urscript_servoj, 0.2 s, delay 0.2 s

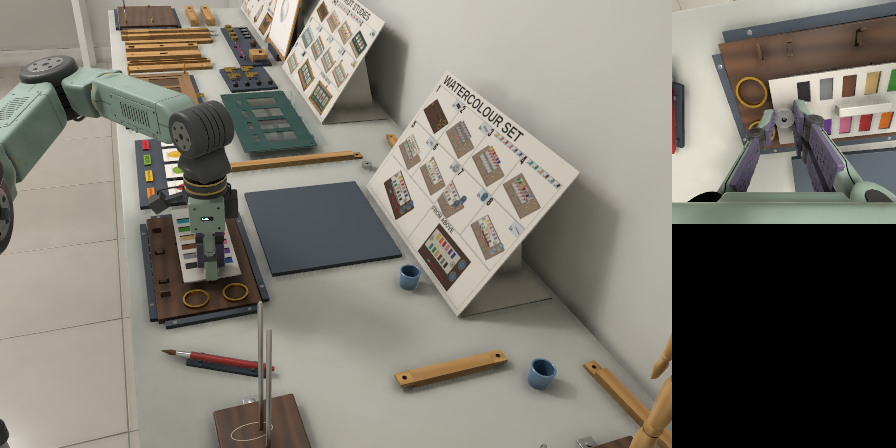R joints -78 91 79 138 81 97 128, 541 53 52, 0 0 -100, 14 99 0, 23. Torso joints 568. Base. Camera 460 -692 667, 30 76 -58, 94 -32 7
servoj([-1.3661, 1.5945, 1.3773, 2.4006, 1.4087, 1.6844, 2.2369])
rq_move(207)
set_torso([0.568])
set_base([0.000, 0.000, 0.0000])

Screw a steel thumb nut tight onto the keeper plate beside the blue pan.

servoj([-1.3573, 1.5559, 1.3610, 2.4019, 1.4236, 1.7251, 2.8393])
rq_move(225)
set_base([0.000, 0.000, -0.0001])
